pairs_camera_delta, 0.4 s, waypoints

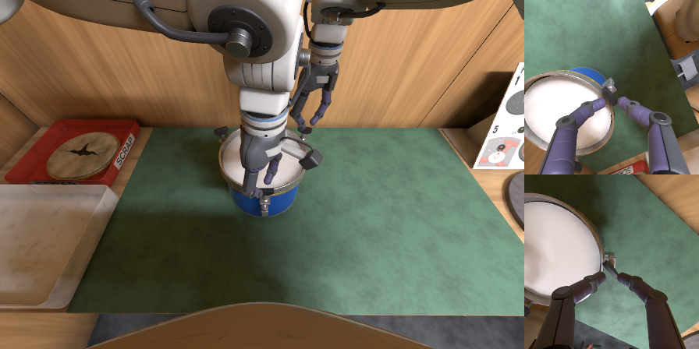R 112 -128 501, 0 59 80, 85 -42 32, 16, tips 0 -17 146, 0 16 147. L 2 20 393, 0 59 81, -54 68 -50, 17, tips 0 17 146, 0 -16 147. Base. Head 0 53. Camera 527, 0 -59 -80

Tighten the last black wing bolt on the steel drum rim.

R: position x=-6 y=+8 z=+15 rotation rx=-0.1 ry=-20.2 rz=-27.2 grip=+1 thumb thumb_x=+0 thumb_y=+0 thumb_z=+0 index index_x=+0 index_y=+0 index_z=+0 | L: position x=+1 y=+12 z=+16 rotation rx=-0.1 ry=-8.2 rz=-11.0 grip=+1 index index_x=+0 index_y=+0 index_z=+0 | base forward=+0 left=+0 turn_left=+0.0 | head pan=+0.2 tilt=+0.0
